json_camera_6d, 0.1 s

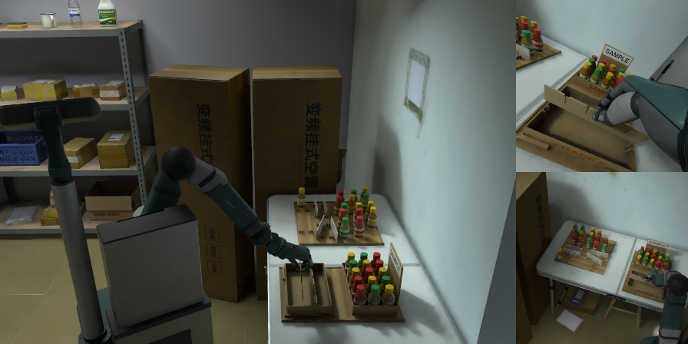R 147 329 1577, 14 73 67, 99 -6 -14, 0, tips 15 41 125, 20 53 126, 5 54 125. Base. Camera 1063, -2 -91 -41
{"arm": {"position": [0.147, 0.329, 1.577], "rotation": [0.067, -0.683, 0.728, 0.988, -0.058, -0.145], "gripper": 0.000, "thumb": [0.015, 0.041, 0.125], "index": [0.020, 0.053, 0.126], "middle": [0.005, 0.054, 0.125]}, "base": [0.000, 0.000, 0.000]}

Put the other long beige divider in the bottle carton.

{"arm": {"position": [0.147, 0.335, 1.580], "rotation": [0.067, -0.682, 0.728, 0.988, -0.058, -0.145], "gripper": 0.000, "thumb": [0.018, 0.056, 0.119], "index": [0.020, 0.041, 0.121], "middle": [0.005, 0.049, 0.122]}, "base": [0.000, 0.000, 0.000]}
